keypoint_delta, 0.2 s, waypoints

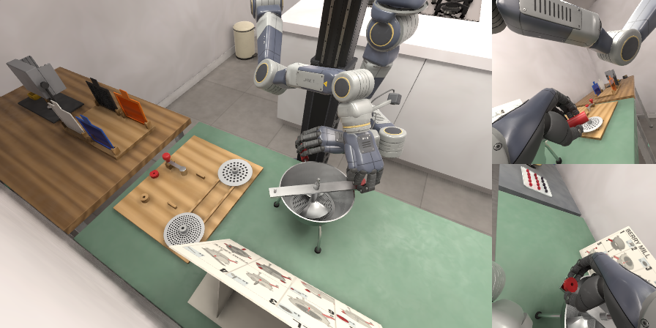R 260 537 394, 0 100 0, 23 0 -97, 25, tips 15 26 124, 24 66 126, 6 66 125, -10 40 66, -22 39 60. L 144 567 554, -71 66 25, 70 70 11, 18, tips 16 -31 124, 21 -63 125, 5 -63 125, -13 -62 122, -27 -61 109. Base. Camera 710, -4 76 65, 100 5 0

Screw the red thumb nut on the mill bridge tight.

R501500500508500485490500514t500501500i499499500m500499500r500500499l500500500 L499501500491489499512510502t501489497i499507498m499502499r500503499l500502499 B500500500
